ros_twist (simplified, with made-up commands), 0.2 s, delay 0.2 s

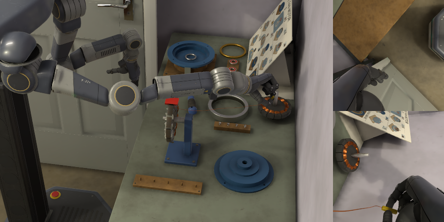R 817 41 997, 75 -6 -66, 23 96 18, 0, tips 18 36 106, 19 53 108, 7 46 62, -10 43 56, -22 41 51. L 188 423 742, -71 19 -68, -69 1 73, 96, tips 15 12 123, 21 -106 124, 4 -106 125, -12 -107 122, -28 -104 102. Base. Camera 719 -1451 2082, -14 78 -61, 99 17 0

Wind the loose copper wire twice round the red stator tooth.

right_twist: {linear: {x: -0.033, y: 0.078, z: -0.002}, angular: {x: 0.00, y: 0.01, z: 0.13}}
right_gripper: {position: 0.000}
right_thumb: {thumb_x: 0.000, thumb_y: 0.000, thumb_z: 0.000}
right_index: {index_x: 0.000, index_y: 0.000, index_z: 0.000}
right_middle: {middle_x: 0.000, middle_y: 0.000, middle_z: 0.000}
right_ring: {ring_x: 0.000, ring_y: 0.000, ring_z: 0.000}
right_little: {little_x: 0.000, little_y: 0.000, little_z: 0.000}
left_twist: {linear: {x: 0.000, y: 0.000, z: 0.000}, angular: {x: 0.00, y: 0.00, z: 0.00}}
left_gripper: {position: 0.096}
left_thumb: {thumb_x: 0.000, thumb_y: 0.000, thumb_z: 0.000}
left_index: {index_x: 0.000, index_y: 0.000, index_z: 0.000}
left_middle: {middle_x: 0.000, middle_y: 0.000, middle_z: 0.000}
left_ring: {ring_x: 0.000, ring_y: 0.000, ring_z: 0.000}
left_little: {little_x: 0.000, little_y: 0.000, little_z: 0.000}
cmd_vel: {linear: {x: 0.000, y: 0.000}, angular: {z: 0.00}}
